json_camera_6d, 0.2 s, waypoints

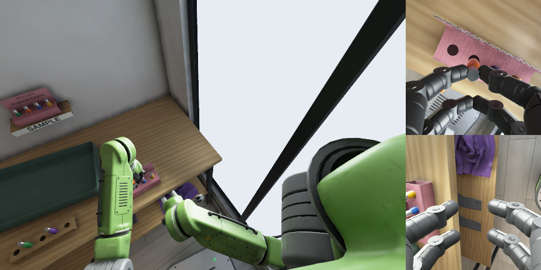R -108 268 669, -26 26 93, 51 86 -9, 30, tips 19 -23 146, 18 23 147, -18 23 146, -18 -23 147. L -280 185 727, -15 53 83, 51 -68 53, 7, tips 18 11 147, 18 -12 147, -18 -6 144, -18 5 144. Base. Camera 808, 0 -61 -79
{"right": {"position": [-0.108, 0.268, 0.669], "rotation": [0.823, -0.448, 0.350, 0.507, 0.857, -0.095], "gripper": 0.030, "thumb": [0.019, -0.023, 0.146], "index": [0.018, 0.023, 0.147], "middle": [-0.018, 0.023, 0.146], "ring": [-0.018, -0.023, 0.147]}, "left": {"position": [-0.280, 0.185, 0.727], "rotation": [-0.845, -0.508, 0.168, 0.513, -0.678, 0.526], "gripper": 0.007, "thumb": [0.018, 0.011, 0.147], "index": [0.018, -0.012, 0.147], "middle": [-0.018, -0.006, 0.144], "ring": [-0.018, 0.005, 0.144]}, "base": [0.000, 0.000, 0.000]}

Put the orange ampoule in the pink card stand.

{"right": {"position": [-0.108, 0.268, 0.669], "rotation": [0.823, -0.450, 0.348, 0.508, 0.856, -0.094], "gripper": 0.031, "thumb": [0.019, -0.023, 0.147], "index": [0.018, 0.023, 0.147], "middle": [-0.018, 0.023, 0.146], "ring": [-0.018, -0.023, 0.146]}, "left": {"position": [-0.280, 0.196, 0.750], "rotation": [-0.846, -0.503, 0.177, 0.514, -0.680, 0.523], "gripper": 0.000, "thumb": [0.018, -0.005, 0.139], "index": [0.018, 0.011, 0.135], "middle": [-0.018, 0.009, 0.136], "ring": [-0.018, -0.010, 0.136]}, "base": [0.000, 0.000, 0.000]}
